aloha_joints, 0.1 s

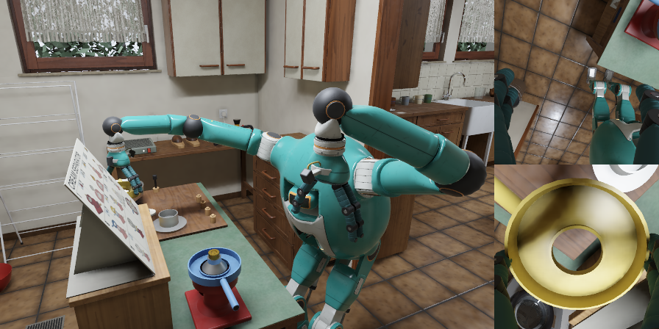R joints 122 71 -96 44 109 -94 -122, 621 -469 214, 1 0 -100, -50 87 0, 126, tips 0 -78 143, 12 78 144, -12 79 144. L joints 133 91 -72 97 -64 115 -43, 441 338 355, 0 -1 -100, 9 -100 1, 126, tips 0 75 145, 12 -74 147, -12 -74 147. Torso joints 400. Base. Camera 941 727 685, -58 -75 -32, -79 61 -1
[2.313, 1.584, -1.262, 1.687, -1.119, 2.004, -0.754, 1.00, 0.000, 0.075, 0.145, 0.012, -0.074, 0.147, -0.012, -0.074, 0.147, 2.130, 1.237, -1.670, 0.760, 1.895, -1.648, -2.125, 1.00, 0.000, -0.078, 0.143, 0.012, 0.078, 0.144, -0.012, 0.079, 0.144, 0.400, 0.000, 0.000, 0.000]

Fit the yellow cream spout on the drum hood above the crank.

[2.311, 1.585, -1.263, 1.688, -1.119, 2.002, -0.755, 1.00, 0.000, 0.075, 0.145, 0.012, -0.074, 0.147, -0.012, -0.074, 0.147, 2.242, 1.353, -1.663, 1.005, 1.885, -1.717, -1.974, 0.99, 0.000, -0.061, 0.149, 0.012, 0.065, 0.149, -0.012, 0.067, 0.148, 0.400, 0.000, 0.000, 0.000]
